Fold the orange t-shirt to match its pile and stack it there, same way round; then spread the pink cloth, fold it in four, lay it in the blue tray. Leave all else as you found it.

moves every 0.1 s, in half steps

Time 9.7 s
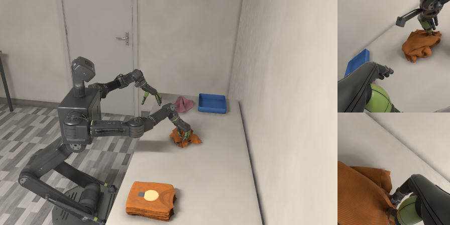C528 R537750635500600500598500478001t515532624i521548625m507548625r488547622l473549609e466699577 L481719690499600500400499501096t515512623i521394624m504394625r487393622l472396602e423705749

Rt504536484i498480490
hold
R497494497t505536483
R496476499501498498500t505537483
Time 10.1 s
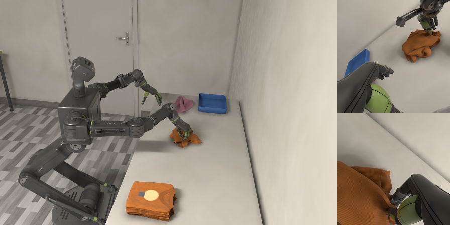C528 R536750634500600500598500478001t515533624i521548625m505548626r488547622l473549609e466699577 L481719690499600500400499501096t515512623i521394624m504394625r487393622l472396602e423705749

R494456500501496496500
R491442502500494494500e502482492
R493436504498492491500
R493432504498492491500
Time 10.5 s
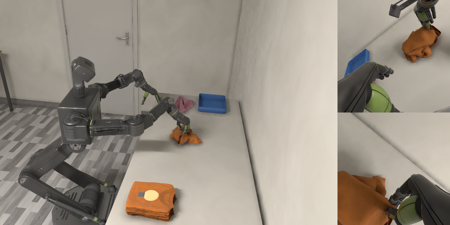C528 R536739635505600500598495483001t515533624i521548625m505549626r488547622l473549609e466695575 L481719690499600500400499501096t515512623i521394624m504394625r487393622l472396602e423705749

R491426504500492492500
R489422503500492492500
R491422504498490491500
R491424504498490491500
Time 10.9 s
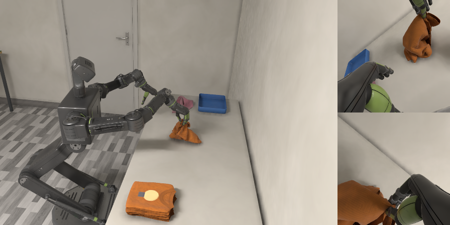C528 R534722637511599499599489490000t515533624i521548625m505549626r488547622l473549609e466687573 L481719690499600500400499501096t515512623i521394624m504394625r487393622l472396602e423705749

R490424506500492492500
R491428504500492492500
R491434504500492492500
R493442502500494494500
